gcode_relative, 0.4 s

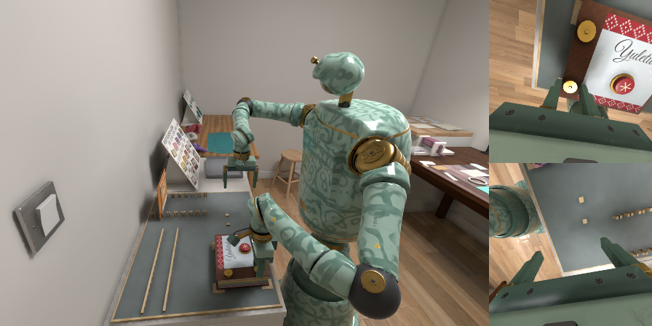R 387 -113 953, 1 0 -100, 100 -1 1, 110. L 367 241 872, -1 0 -100, 4 -100 0, 34. Base. Camera 504 763 1462, -13 -90 -42, -99 12 5

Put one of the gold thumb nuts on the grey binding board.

T2 G91 G1 X-0.1 Y-0.2 Z-0.4 A-0.3 B0.0 C-45.7 S33.7
